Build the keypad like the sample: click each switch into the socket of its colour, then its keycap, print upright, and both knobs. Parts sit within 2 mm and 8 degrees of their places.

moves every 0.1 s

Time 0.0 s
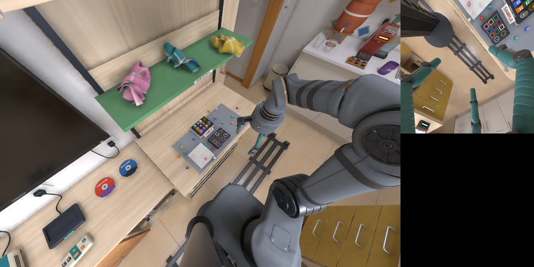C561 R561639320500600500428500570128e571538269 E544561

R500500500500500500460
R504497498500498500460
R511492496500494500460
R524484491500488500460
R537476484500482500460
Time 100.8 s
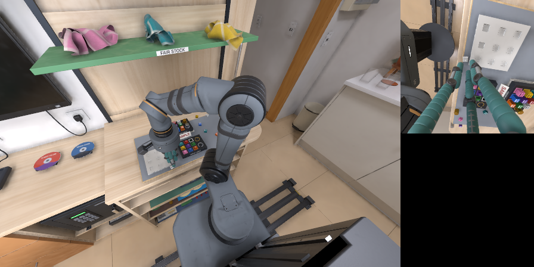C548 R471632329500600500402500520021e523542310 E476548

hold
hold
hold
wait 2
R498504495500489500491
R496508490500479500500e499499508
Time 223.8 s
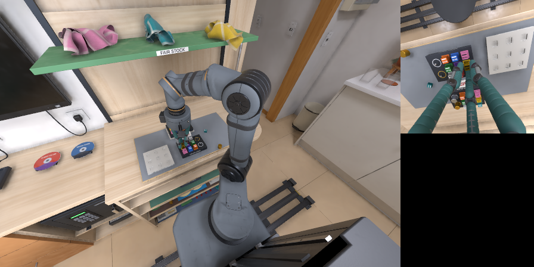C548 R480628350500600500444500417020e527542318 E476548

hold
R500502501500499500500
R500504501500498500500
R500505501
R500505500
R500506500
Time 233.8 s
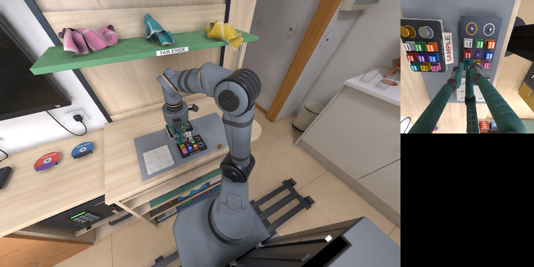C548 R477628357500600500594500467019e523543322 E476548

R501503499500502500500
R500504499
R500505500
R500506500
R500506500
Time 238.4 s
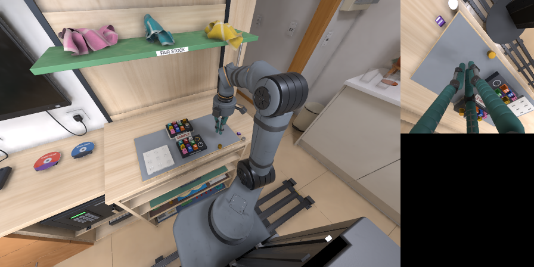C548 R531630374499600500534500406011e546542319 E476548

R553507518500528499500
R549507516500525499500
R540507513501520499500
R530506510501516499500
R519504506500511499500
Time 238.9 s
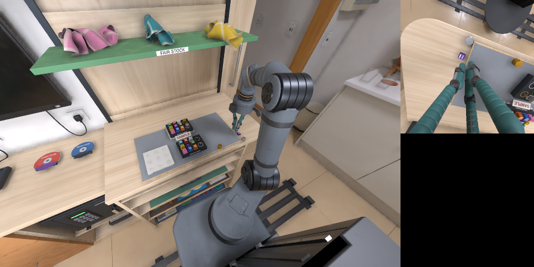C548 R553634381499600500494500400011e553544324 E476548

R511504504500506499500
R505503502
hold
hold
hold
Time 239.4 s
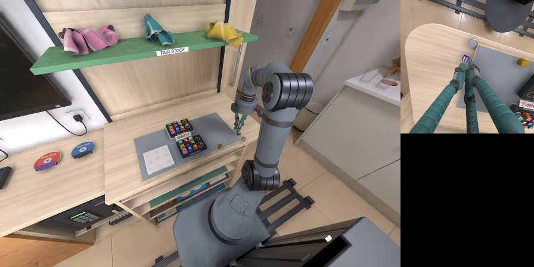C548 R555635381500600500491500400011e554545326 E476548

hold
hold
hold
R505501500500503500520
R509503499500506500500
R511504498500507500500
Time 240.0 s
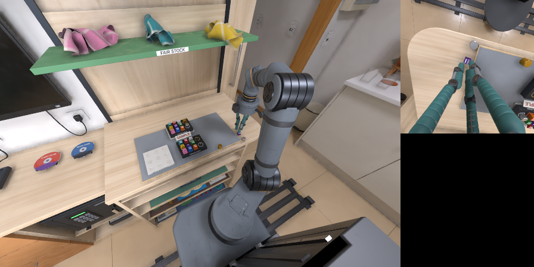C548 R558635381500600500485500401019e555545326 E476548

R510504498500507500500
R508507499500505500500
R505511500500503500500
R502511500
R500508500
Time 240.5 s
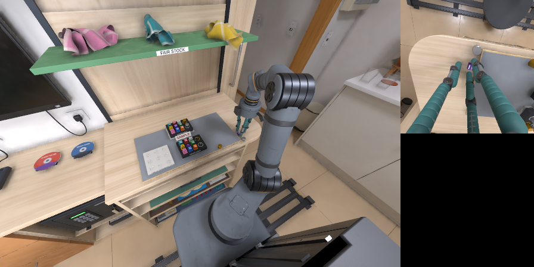C548 R561640381500600500479500402031e557545326 E476548

R500504500
hold
hold
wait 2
R500500500500500500478
R500501500
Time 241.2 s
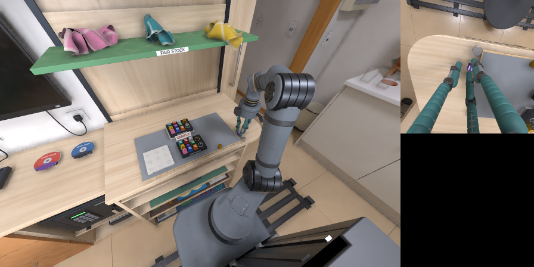C548 R561641381500600500479500402028e557545327 E476548

hold
hold
hold
hold
hold
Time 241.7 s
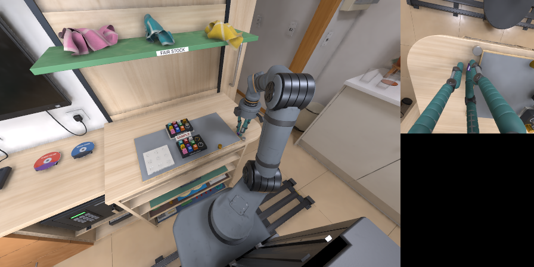C548 R561641381500600500479500402021e557545327 E476548

hold
R500497500
R500490500
R495487498
R487489493
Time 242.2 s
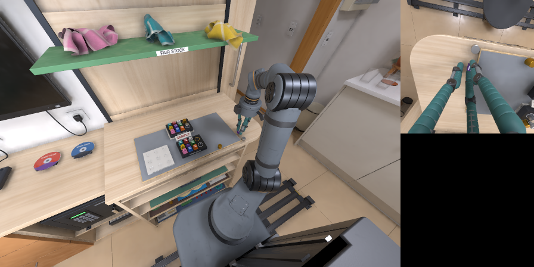C548 R559637380500600500478500402020e556545325 E476548

R482494491
R482500491
R487505494
R494507497
R498506499
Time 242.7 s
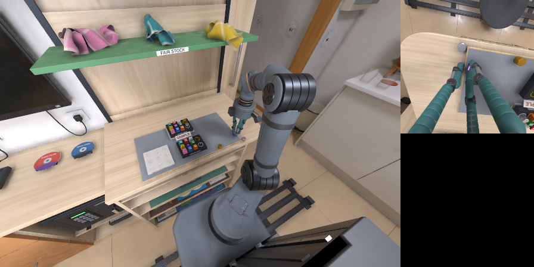C548 R553638377500600500479500402020e553544322 E476548

hold
hold
hold
R501500500500500500512
hold
hold
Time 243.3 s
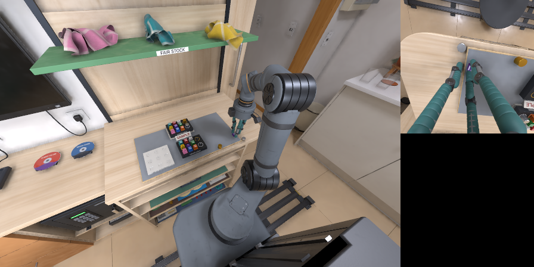C548 R553638377500600500479500402025e553544322 E476548

hold
hold
hold
R500495500
R499486500
R496483501
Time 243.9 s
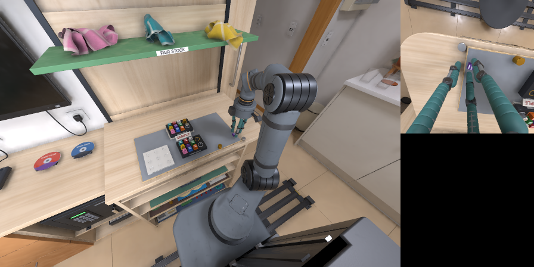C548 R553636377500600500479500402033e553543321 E476548

R489489502
R487495503
R490497502
R495498501
hold
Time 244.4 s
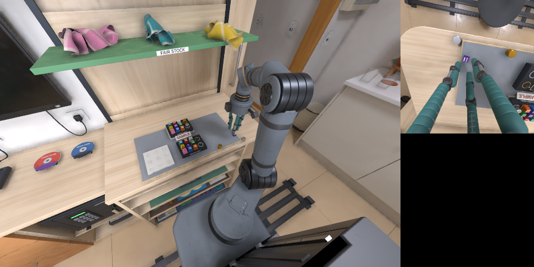C548 R548632378500600500479500402033e551543322 E476548

hold
hold
hold
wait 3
R503507496
R506513494500499500500
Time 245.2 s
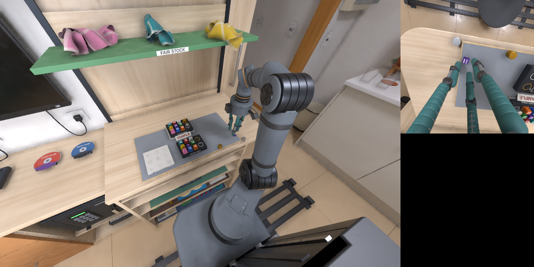C548 R549634377500600500479500402033e551543321 E476548

R505512495
R502508498
R500505500
R500504500
hold
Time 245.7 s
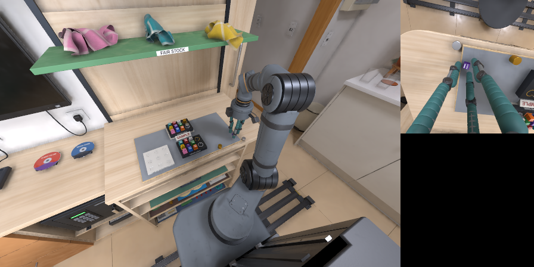C548 R550638376500600500479500402033e552543321 E476548

hold
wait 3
R500500500500500500481
hold
R500501500
hold
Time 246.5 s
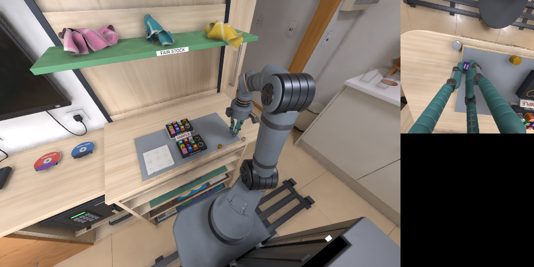C548 R550638376500600500479500402021e552543322 E476548

hold
hold
hold
hold
R500497500
R500491500
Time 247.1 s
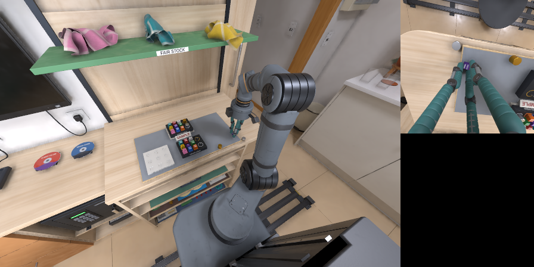C548 R550637376500600500479500402019e552543321 E476548

R493485498500503500500
R481481493500508500500e497497489
R466481488500516500500
R452484483500527500500
R444489481499535500500
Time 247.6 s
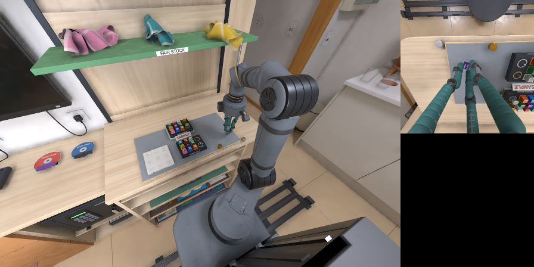C548 R536628371500600501456501410019e548542315 E476548

R441492480499538500500
R442495480499540501500
R442497480499541501500
R444499480499539501500
R448500481500536501500
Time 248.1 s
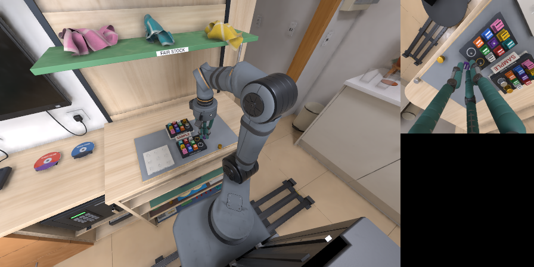C548 R504626360501600500407501463019e536541313 E476548

R455501484500532501500
R464502487500526501500
R475503491500519501500
R485504495500512501500
R493503498500506501500
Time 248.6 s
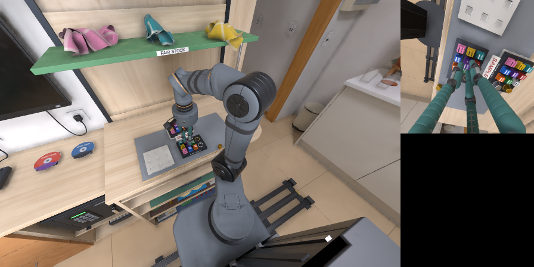C548 R488627354501600500400501504019e527541315 E476548

R497502499
hold
hold
hold
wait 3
R500501500500501500500
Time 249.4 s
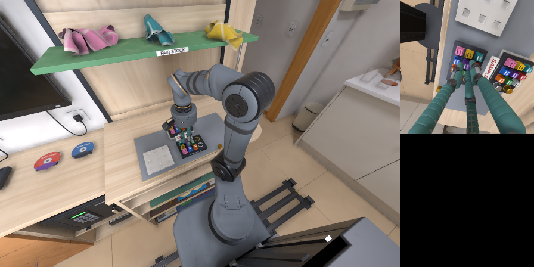C548 R486628354500600500400500507019e527541315 E476548

R500503500
R500505500500501500500
R500505500
R500504500
R500503501
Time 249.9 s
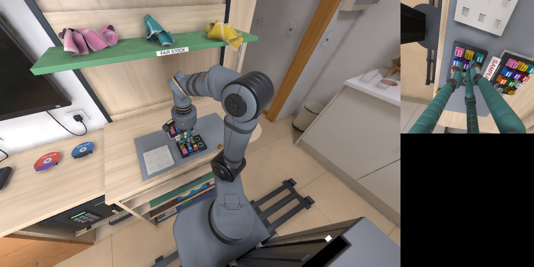C548 R486630354500600500400500509019e526541315 E476548

hold
hold
R500501500500500500510
R500501500500500500504
hold
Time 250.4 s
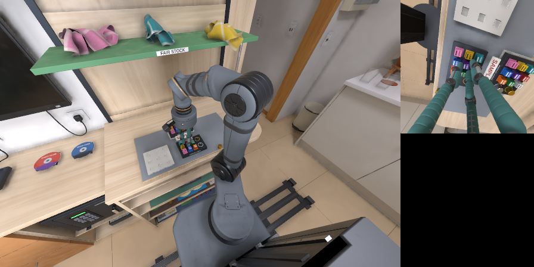C548 R486630354500600500400500509025e526541315 E476548

hold
hold
R501498500
R501496500
R500496499
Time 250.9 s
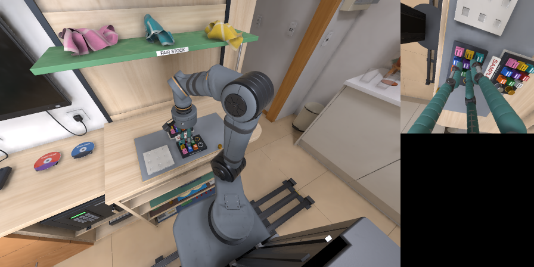C548 R486629354500600500400500509024e527541315 E476548

R500498498
hold
hold
hold
R500500500500500500486
hold
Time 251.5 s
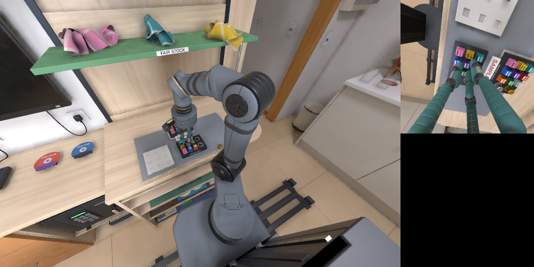C548 R486629354500600500400500509023e527541314 E476548

hold
hold
hold
hold
R500502500
R500506500
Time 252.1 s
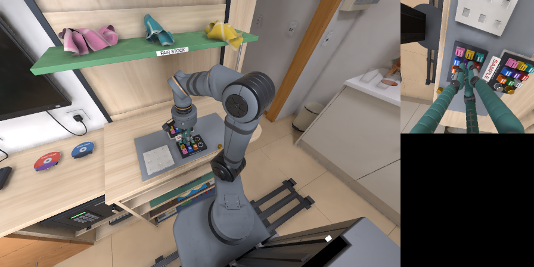C548 R486629354500600500400500509009e527541314 E476548

R500509500
R500511500
R500511500
hold
hold
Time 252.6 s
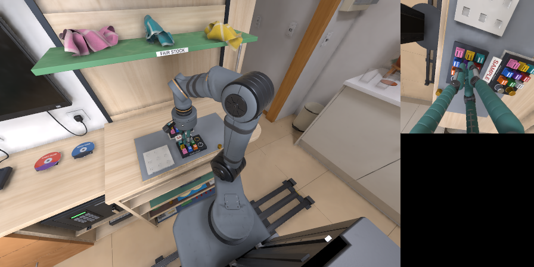C547 R486631354500600501400500509009e526541315 E476548

R500500500499500500505
R503490500
R518487502500502500500
R537491503500504500500
R552499506500508500500
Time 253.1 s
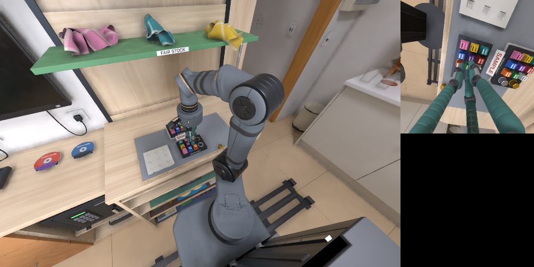C548 R492627354500600500401500511014e532541312 E476548

R561504507500511500497e530501486
R560506506500512500500
R555507506500512499500
R545508506500510499500
R534508504500508499500
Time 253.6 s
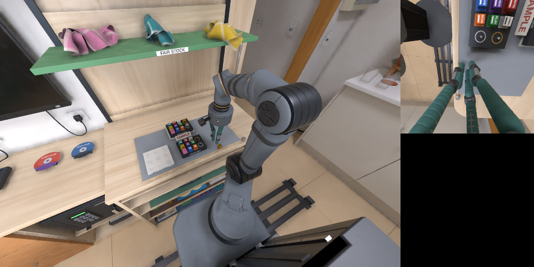C548 R524630357499600500405499532014e544541304 E476548

R522507502500506499500
R513505501
R505503501500501499500
hold
hold
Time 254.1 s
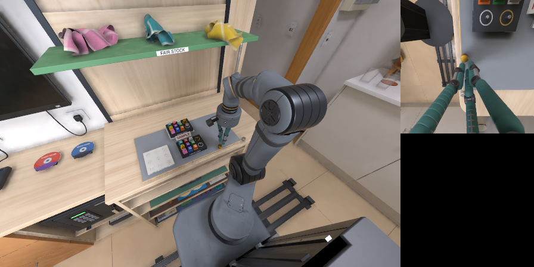C548 R531632358499600500407500538011e546541304 E476548

hold
hold
hold
hold
R497501497500500500522
R494503494
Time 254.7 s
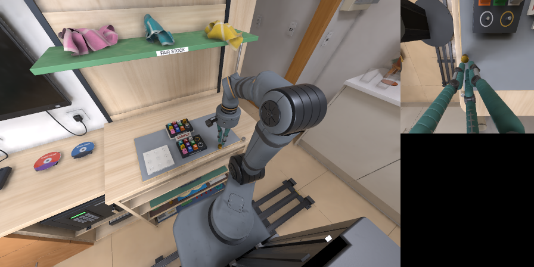C548 R530633357500600500407500538015e545541304 E476548

R493503492
R494503493e504500497
R496506495e505500500
R498509497e503500503
R498508499e502500503
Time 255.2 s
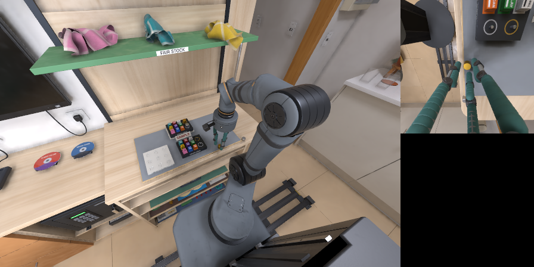C548 R527636354500600500407500537033e547541303 E476548

R499506500e502499503
hold
hold
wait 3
R500500500500500500477
R500501500
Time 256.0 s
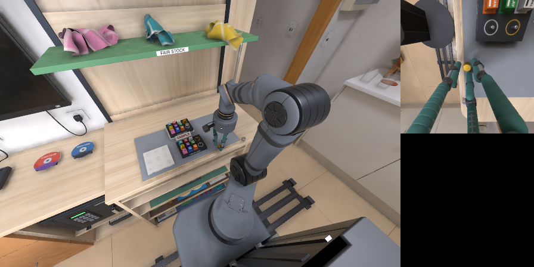C548 R527637354500600500407500537033e547541304 E476548

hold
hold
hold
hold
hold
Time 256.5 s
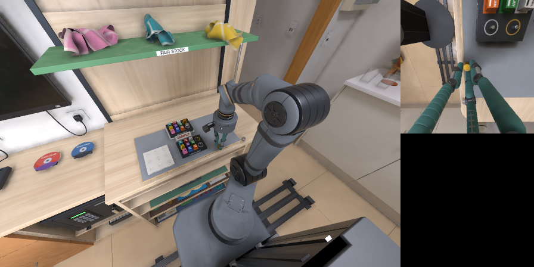C548 R527637354500600500407500537020e547541304 E476548

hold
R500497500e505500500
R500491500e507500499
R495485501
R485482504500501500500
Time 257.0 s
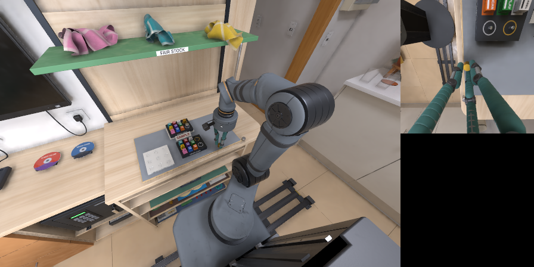C548 R526633355500600500407500538020e549541304 E476548

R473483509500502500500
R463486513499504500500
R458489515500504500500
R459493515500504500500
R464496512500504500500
